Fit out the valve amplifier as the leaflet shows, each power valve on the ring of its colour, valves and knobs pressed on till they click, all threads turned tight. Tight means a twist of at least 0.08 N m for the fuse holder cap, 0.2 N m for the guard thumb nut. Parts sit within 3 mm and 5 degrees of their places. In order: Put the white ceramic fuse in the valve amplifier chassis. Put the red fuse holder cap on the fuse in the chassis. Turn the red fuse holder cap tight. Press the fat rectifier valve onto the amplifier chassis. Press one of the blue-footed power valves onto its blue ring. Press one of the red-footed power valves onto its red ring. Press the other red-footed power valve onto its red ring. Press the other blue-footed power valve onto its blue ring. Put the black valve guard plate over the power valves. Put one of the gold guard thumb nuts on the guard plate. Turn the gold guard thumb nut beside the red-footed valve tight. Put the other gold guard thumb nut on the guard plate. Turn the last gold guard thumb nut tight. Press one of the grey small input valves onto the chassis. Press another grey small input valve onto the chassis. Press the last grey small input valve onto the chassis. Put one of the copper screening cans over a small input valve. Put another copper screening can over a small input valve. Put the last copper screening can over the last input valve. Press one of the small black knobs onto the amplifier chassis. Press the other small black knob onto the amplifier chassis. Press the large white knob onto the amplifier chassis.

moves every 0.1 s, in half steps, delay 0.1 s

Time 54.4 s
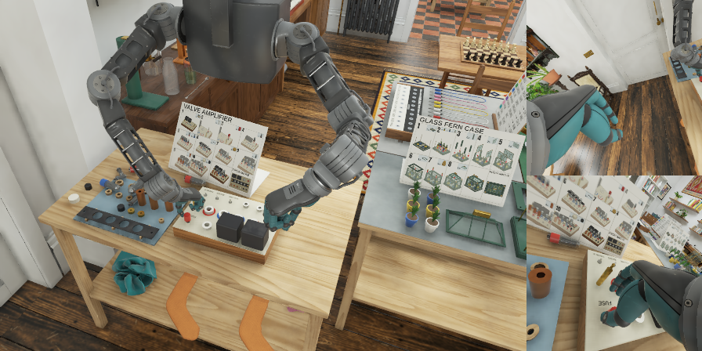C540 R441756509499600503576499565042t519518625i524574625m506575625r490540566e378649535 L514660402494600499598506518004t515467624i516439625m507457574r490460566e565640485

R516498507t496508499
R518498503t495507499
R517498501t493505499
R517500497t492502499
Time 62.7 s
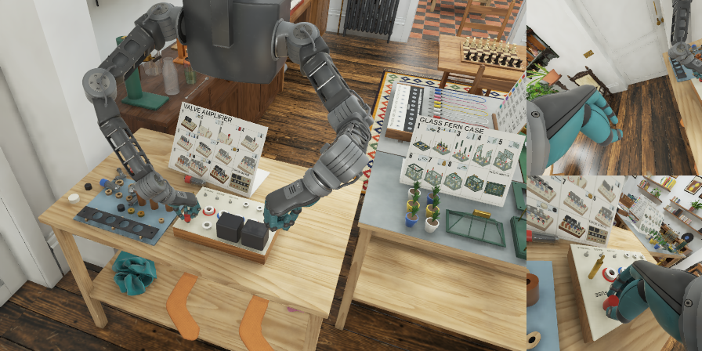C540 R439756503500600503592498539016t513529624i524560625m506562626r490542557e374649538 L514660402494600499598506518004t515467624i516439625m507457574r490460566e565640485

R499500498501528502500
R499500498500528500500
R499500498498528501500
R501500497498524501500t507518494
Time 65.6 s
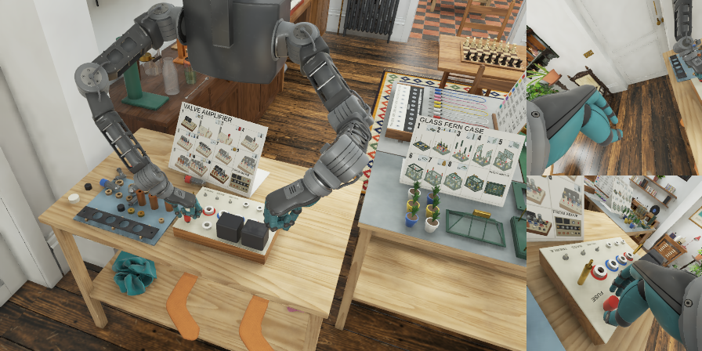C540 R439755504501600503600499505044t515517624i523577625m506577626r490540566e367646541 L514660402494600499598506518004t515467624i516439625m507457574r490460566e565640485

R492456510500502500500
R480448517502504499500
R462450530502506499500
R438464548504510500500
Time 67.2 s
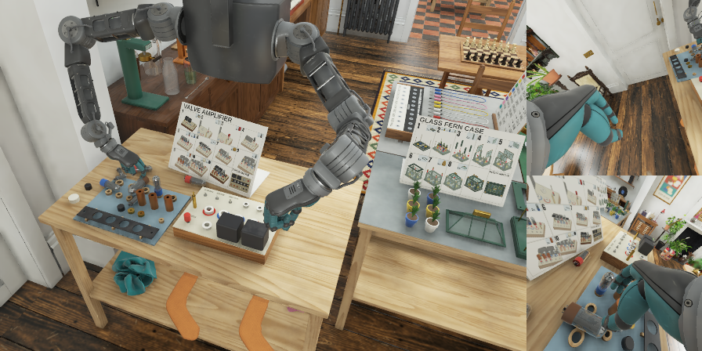C540 R380748551505599512594499466054t514512624i523581625m506582625r490540566e338630602 L514660402494600499598506518004t515467624i516439625m507457574r490460566e565640485

R482558513
R493548504500502500500
R500532500
R500516500
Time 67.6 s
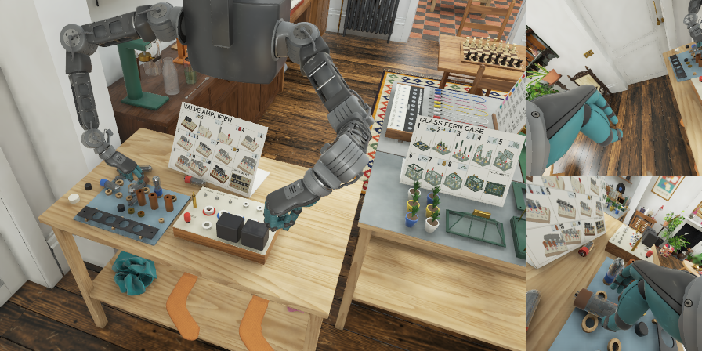C540 R377758554506599513593499464054t514512624i523581625m506582625r490540566e339635600 L514660402494600499598506518004t515467624i516439625m507457574r490460566e565640485

hold
hold
hold
R503504501500498500500
R503510501498498501500
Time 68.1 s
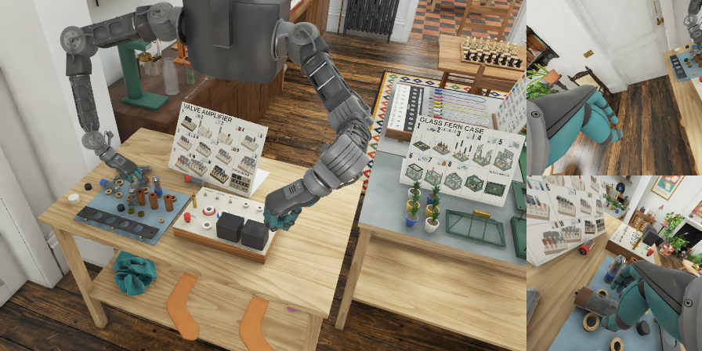C540 R376759554506599513593499464054t514512624i523581625m506582625r490540566e339636599 L514660402494600499598506518004t515467624i516439625m507457574r490460566e565640485

R504520500497498502500
R504528502497498502500
R504532502
R503530501
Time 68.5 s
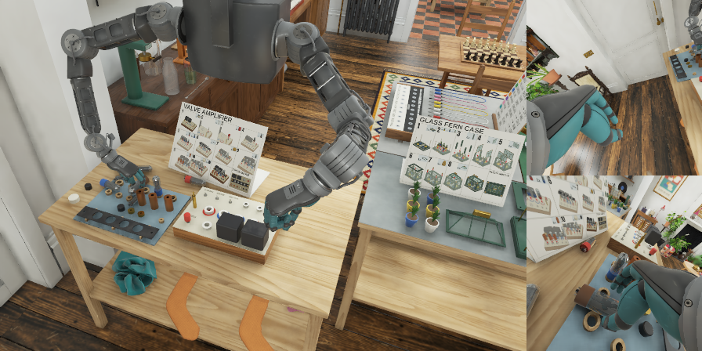C540 R377763554505599511594500465054t514512624i523581625m506582625r490540566e340639597 L514660402494600499598506518004t515467624i516439625m507457574r490460566e565640485

R500522500
R500514500
R500506500
hold
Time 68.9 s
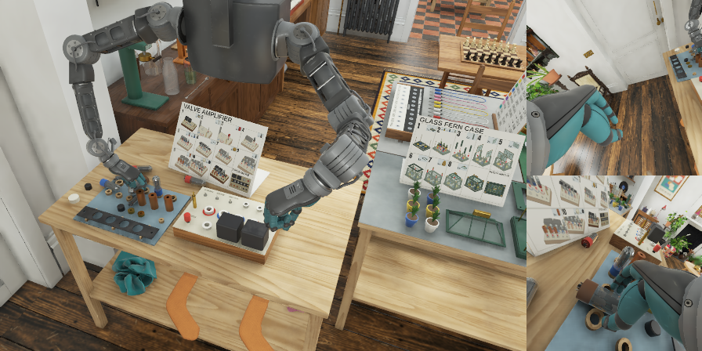C540 R378768554505599511594499466054t514512624i523581625m506582625r490540566e341642595 L514660402494600499598506518004t515467624i516439625m507457574r490460566e565640485

hold
Rt501506500i500495500m500495500
hold
Rt500505500i500495500m500495500
Rt500504500i500496500m500495500
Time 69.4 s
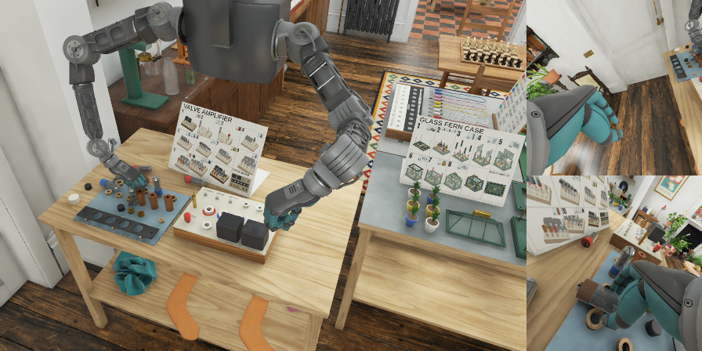C540 R378768554505599511594499466046t515516624i523577625m506578625r490540566e341642595 L514660402494600499598506518004t515467624i516439625m507457574r490460566e565640485

Rt500503500i500495500m500495500
Rt500504500i500496500m500495500
Rt500504500i500496500m500495500
Rt500506499m500497499
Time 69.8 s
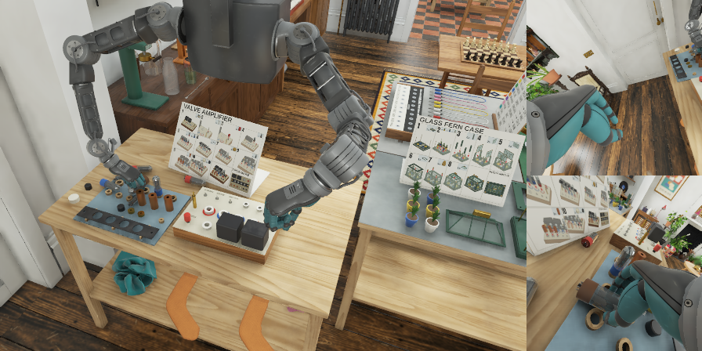C540 R378768554505599511594499466038t515520624i523572625m506572626r490540566e341642595 L514660402494600499598506518004t515467624i516439625m507457574r490460566e565640485

Rt502521495i499490498m499490496r500500497
R498502501t503535488i498483495m499483493
Rt504539485i498481494m499481492r500500497
Rt504539485i498479494m500479492r500500497
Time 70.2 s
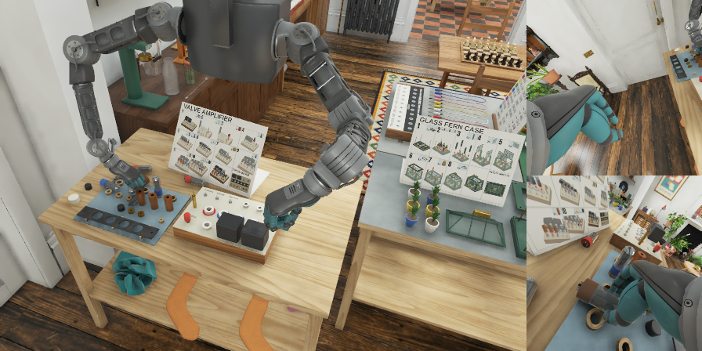C540 R378768554505599511594499466034t515522624i523571625m506571625r490540564e341643595 L514660402494600499598506518004t515467624i516439625m507457574r490460566e565640485

R500500500r500500497
Rr500500497
Rm498480492r500500497
hold
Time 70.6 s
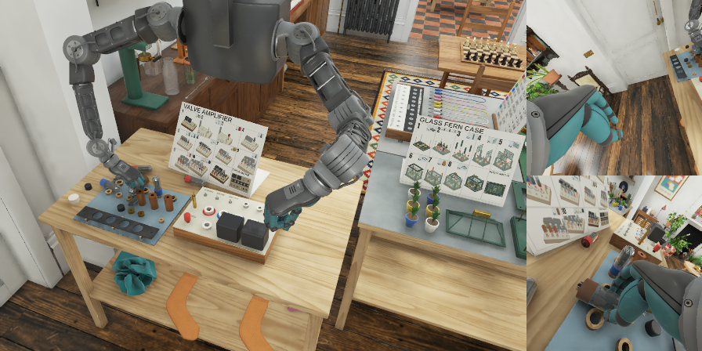C540 R378768554505599511594499466033t515522624i524570625m507570625r490540560e341642595 L514660402494600499598506518004t515467624i516439625m507457574r490460566e565640485

R498494501r500501498
R500482500
R500460500
R502438499t504539484r500501499
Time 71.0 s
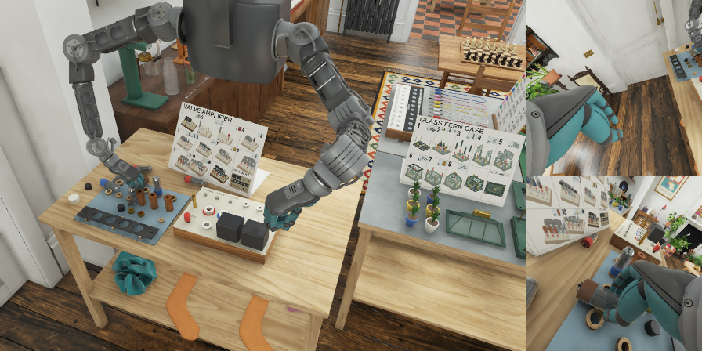C540 R377767554504599511594500466033t515522624i523570625m506570625r490541557e341641596 L514660402494600499598506518004t515467624i516439625m507457574r490460566e565640485

R500414500
R503396501500498500500
R510388497497496502500
R520396491492492502500r500501499
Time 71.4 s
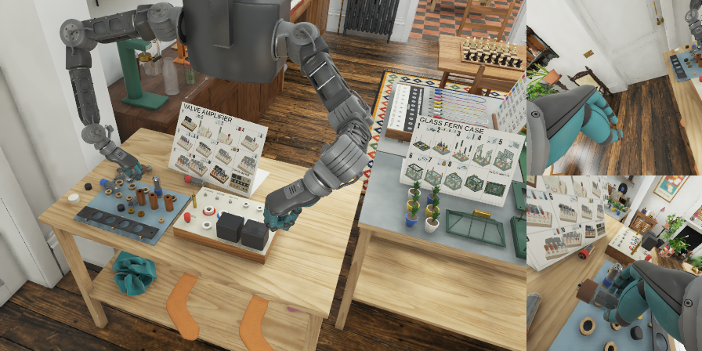C540 R378750554504599511594500466033t515523624i523570625m506570625r490542557e338630605 L514660402494600499598506518004t515467624i516439625m507457574r490460566e565640485

R538418478481482504500
R557444466472474507500
R576472455463466508500
R587492446455460506500
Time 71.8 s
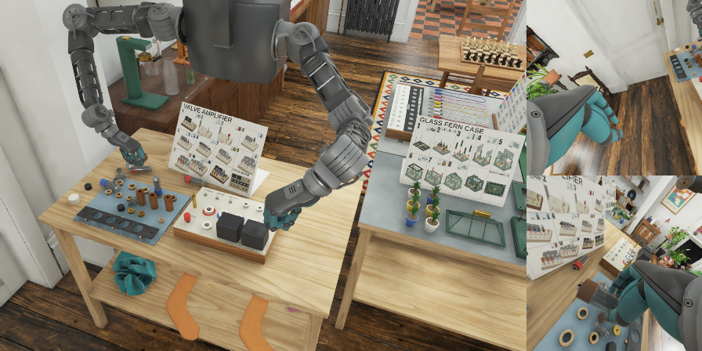C540 R385732550499600498597500477033t515523624i523570625m506570625r490543556e339623615 L514660402494600499598506518004t515467624i516439625m507457574r490460566e565640485

R592502443451456503500e493520441
R591504442449454500500
R590502440450454497500
R589506443451456492500
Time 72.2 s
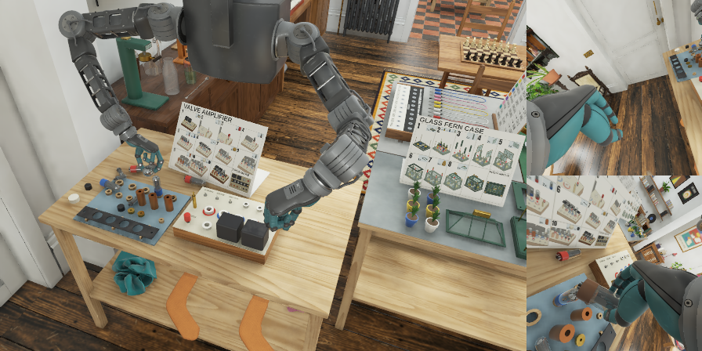C540 R403731537502593464600501508033t515523624i523570625m506570625r490543556e337627604 L514660402494600499598506518004t515467624i516439625m507457574r490460566e565640485

R589506443452456486500
R588506441453456484500
R586506437454454481500
R586506437454454476500
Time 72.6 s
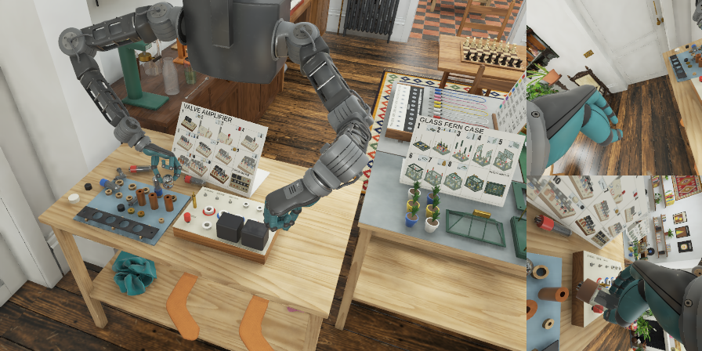C540 R423732524525575439592501539033t516523624i523570625m506570625r490543556e340639592 L514660402494600499598506518004t515467624i516439625m507457574r490460566e565640485

R585508436456456473500t503539484
R585508436458456469500
R581512436463458469500
R574518440468462470500
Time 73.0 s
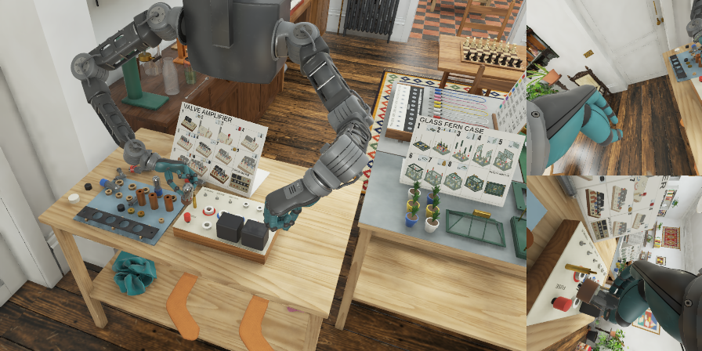C540 R442732510558547433575501566033t515523624i523570625m506570625r490543556e350658583 L514660402494600499598506518004t515467624i516439625m507457574r490460566e565640485

R560528453476470475500
R543532467483478482500
R522532482490490492500
R509526492496496498500
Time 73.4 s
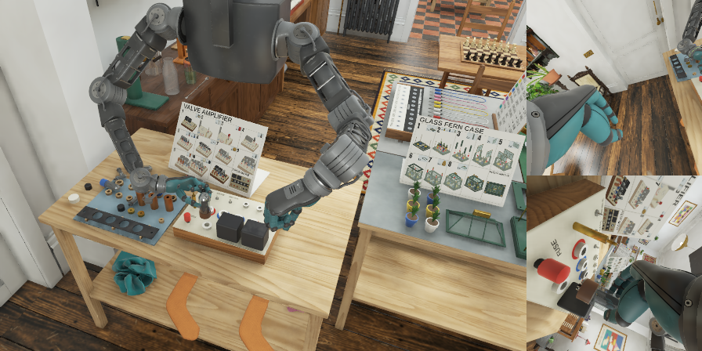C540 R456736500579522443558502581033t515523624i523570625m506570625r490543556e366673570 L514660402494600499598506518004t515467624i516439625m507457574r490460566e565640485

R502516499
hold
hold
hold
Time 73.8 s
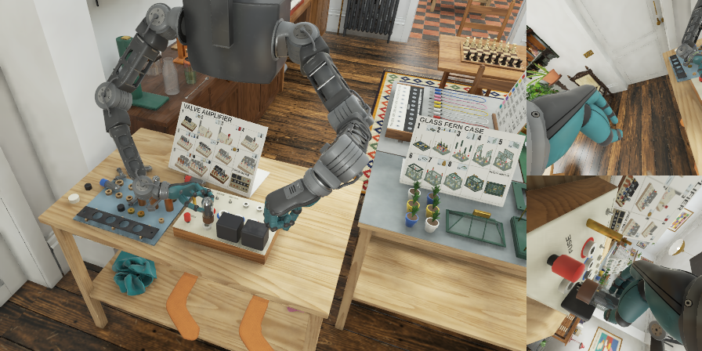C540 R458740500581520444556502582033t515523624i523570625m506570625r490543556e370675569 L514660402494600499598506518004t515467624i516439625m507457574r490460566e565640485

hold
R499500498
R498502497
R494504494501500497500
R493506492
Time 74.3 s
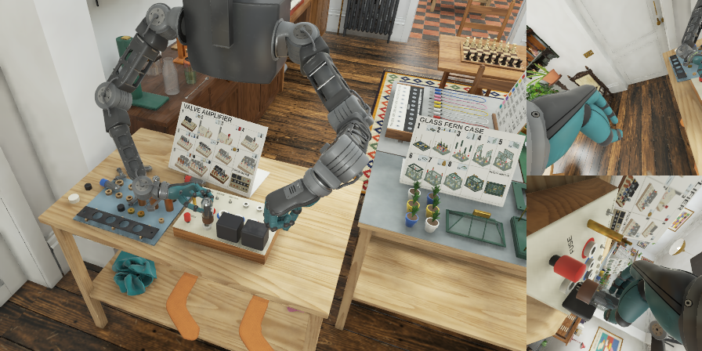C540 R457740499581520444557502582033t515523624i523570625m506570625r490543556e370675568 L514660402494600499598506518004t515467624i516439625m507457574r490460566e565640485

R494506494501500497500
R497506495
R499506498
R500508500
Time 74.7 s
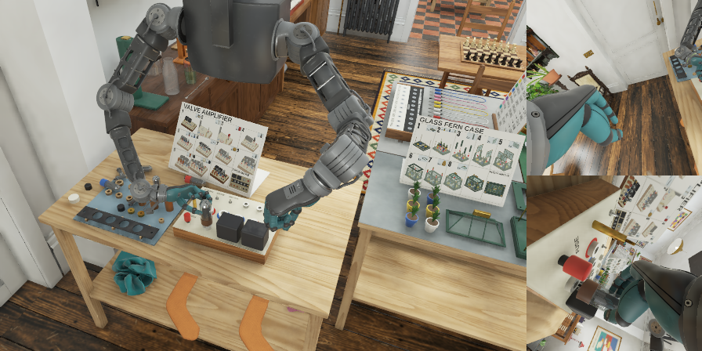C540 R456742498581519444557501582033t515523624i523570625m506570625r490543556e372676567 L514660402494600499598506518004t515467624i516439625m507457574r490460566e565640485

R500510500
R500510500
R500510500
R500510500t502539484i498479493
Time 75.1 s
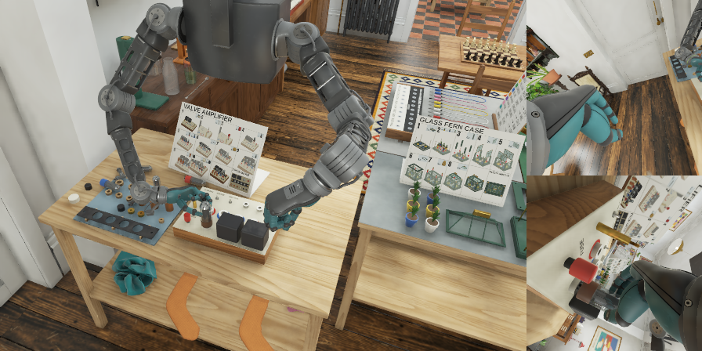C540 R456744498581519444557501582033t515523624i523570625m506570625r490543556e373677567 L514660402494600499598506518004t515467624i516439625m507457574r490460566e565640485

R502510499
R500510500
R500510500
R500498500
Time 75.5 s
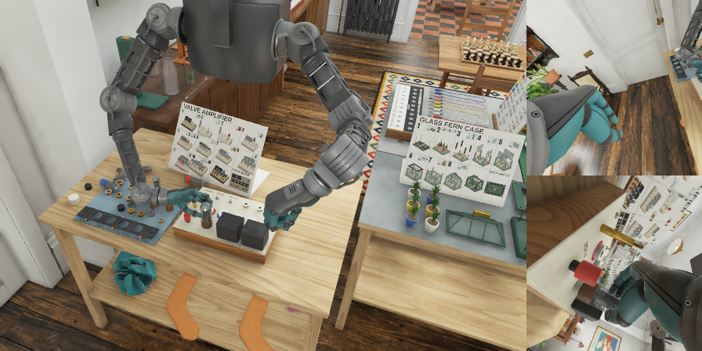C540 R456745498581518444556501583032t513523624i523570625m505571625r490543556e374677567 L514660402494600499598506518004t515467624i516439625m507457574r490460566e565640485

hold
hold
hold
R499500498
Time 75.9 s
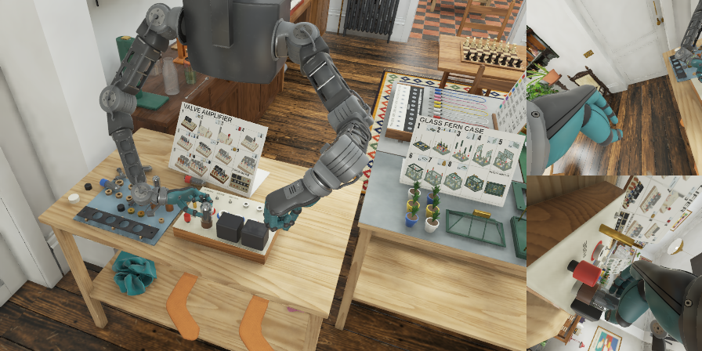C540 R456745498581519444557501582032t513523624i523570625m506571625r490543556e374677567 L514660402494600499598506518004t515467624i516439625m507457574r490460566e565640485

hold
hold
Rt505539484
R499502498
R498506501
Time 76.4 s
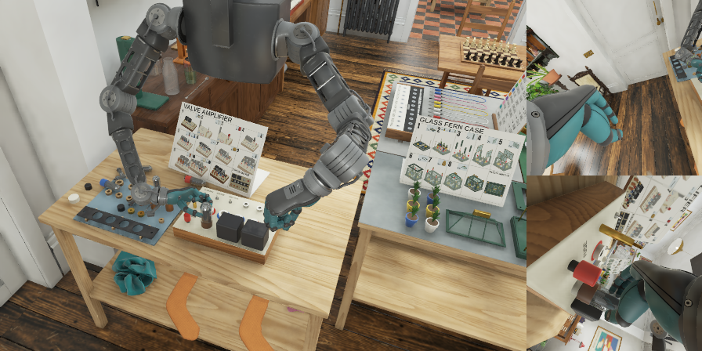C540 R456745498581519444557501582033t514523624i523570625m506570625r490543556e374677567 L514660402494600499598506518004t515467624i516439625m507457574r490460566e565640485

R498510501
R498514501
R497516502501500502500
R496518505
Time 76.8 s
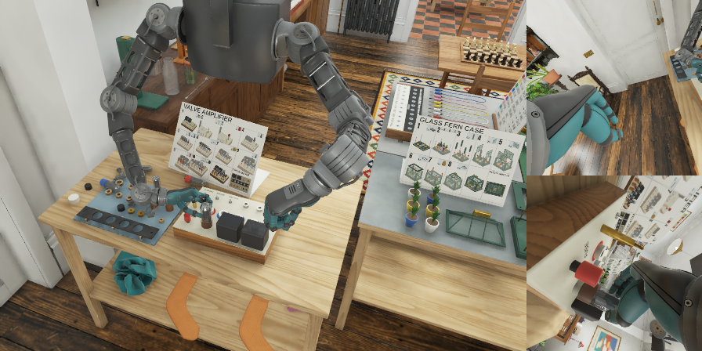C540 R456745498581518444556501583032t513523624i523570625m505571625r490543556e375678567 L514660402494600499598506518004t515467624i516439625m507457574r490460566e565640485

R496522505
R496524505
R496524505
R500498500501500502500
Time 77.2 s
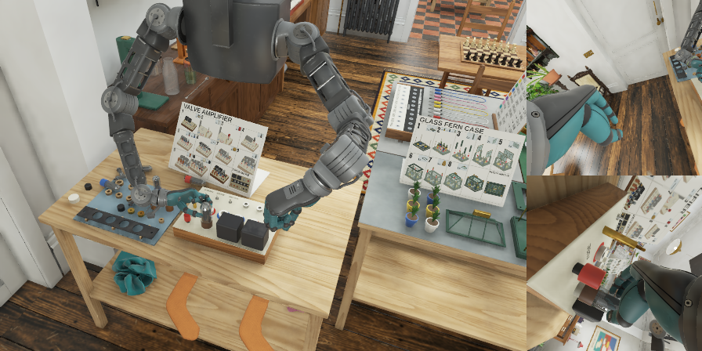C540 R456746498581518445556500583032t510523624i522570625m505571625r490543556e376678566 L514660402494600499598506518004t515467624i516439625m507457574r490460566e565640485

hold
hold
R502500499498500501500i498481494
hold
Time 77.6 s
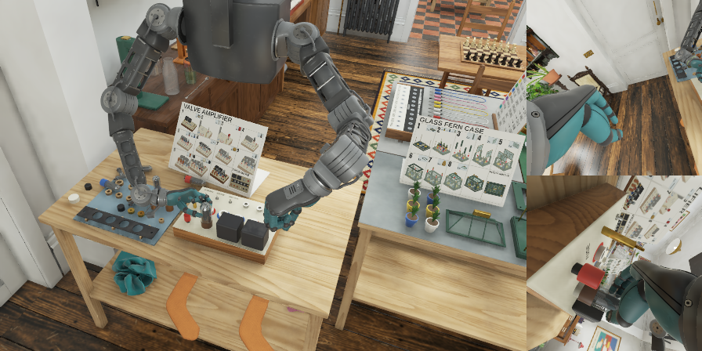C540 R456746498581518445556500583032t511523624i523570625m506570625r490543556e375678566 L514660402494600499598506518004t515467624i516439625m507457574r490460566e565640485

hold
Rt504525493i499488497m500488496
R500502500499502503500t500504500i500498500m500498500
Rt500498500i500502500m500502500
Rt500497500i500504500m500504500
R501500497t501492500i500508500m500507500r500499502
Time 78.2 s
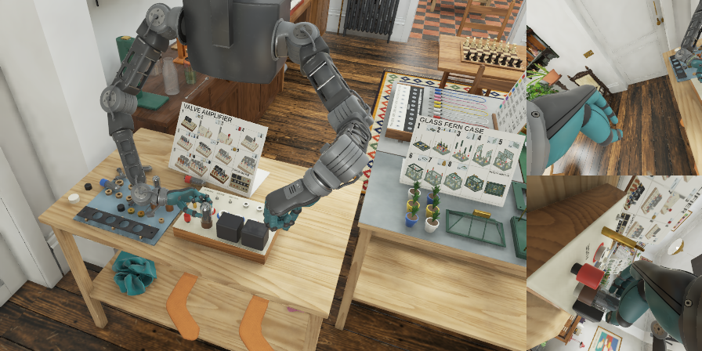C540 R456746498581519444557501582036t511520624i524571626m506572626r490543556e375678567 L514660402494600499598506518004t515467624i516439625m507457574r490460566e565640485

Rt503492500i500509500m500508500r500499505
Rt503496500i500504500m500503500r500497506
Rt502500500r500498506
Rt501502500i500498500r500499505
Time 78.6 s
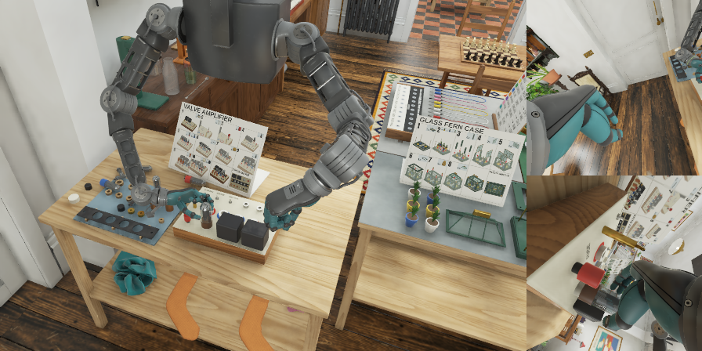C540 R456746498581519444557501582052t513513624i524580625m506580625r490541560e375678567 L514660402494600499598506518004t515467624i516439625m507457574r490460566e565640485

hold
Rt501501500r500500502
hold
hold
R497494502
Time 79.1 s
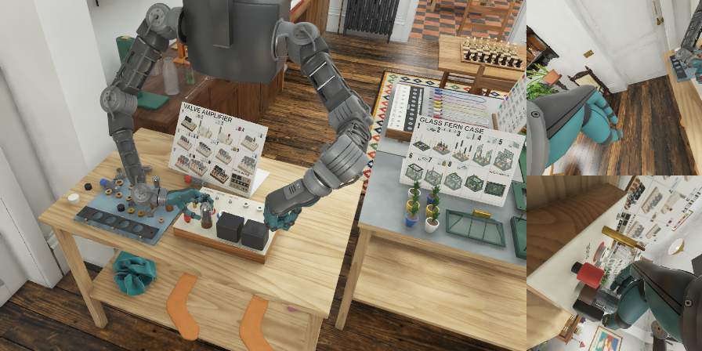C540 R456746498581519444557501582048t515515624i524578625m506579625r490540566e375678567 L514660402494600499598506518004t515467624i516439625m507457574r490460566e565640485

R494484506
R496464505
R497444502
R493426504502500503500
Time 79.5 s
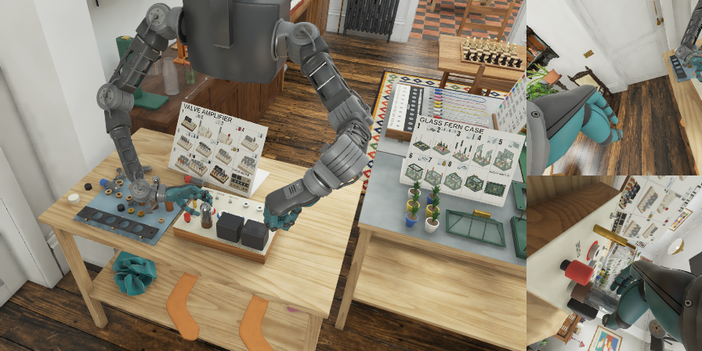C540 R455741499581519444557501582048t515515624i524578625m506579625r490540566e371676568 L514660402494600499598506518004t515467624i516439625m507457574r490460566e565640485

R487418513505498509500
R470432527512496516500
R451456543519494528500
R433488560526492540500
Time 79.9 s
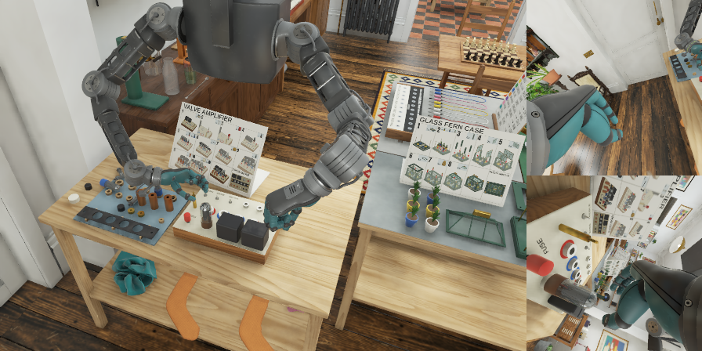C540 R451727503579530447556502583048t515515624i524578625m506579625r490540566e360667572 L514660402494600499598506518004t515467624i516439625m507457574r490460566e565640485

R423512574531488549500
R415528580534488554500
R415532580535488556500
R415534580534488557500e478446494
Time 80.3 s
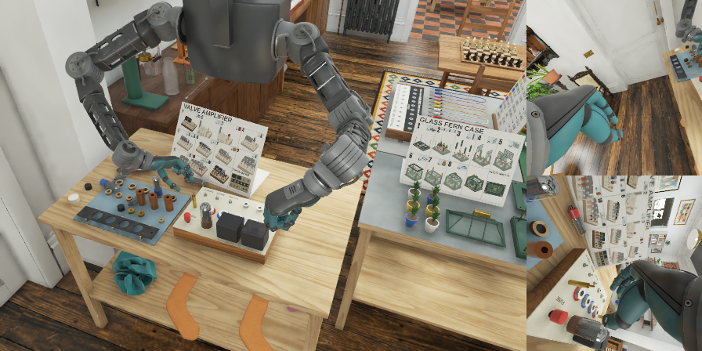C540 R434731519565566462549502587048t515515624i524578625m506579625r490540566e348652575 L514660402494600499598506518004t515467624i516439625m507457574r490460566e565640485

R415536580533486560500
R415536580531486561500
R417538579528488560500
R425534574525490555500
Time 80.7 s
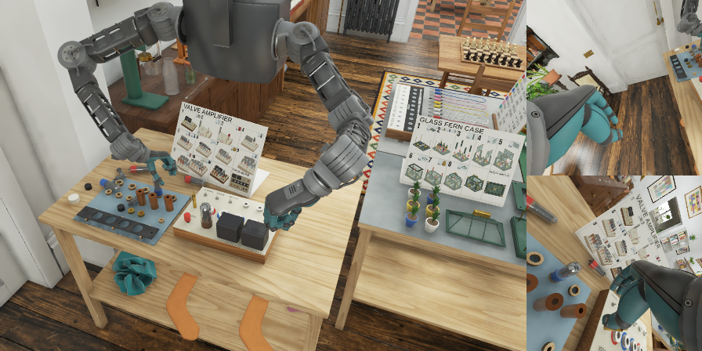C540 R415739537533593484541501591048t515515624i524578625m506579625r490540566e344642575 L514660402494600499598506518004t515467624i516439625m507457574r490460566e565640485

R437530563522490550500
R455524545517492536500
R471516529510494524500
R483508515505496513500
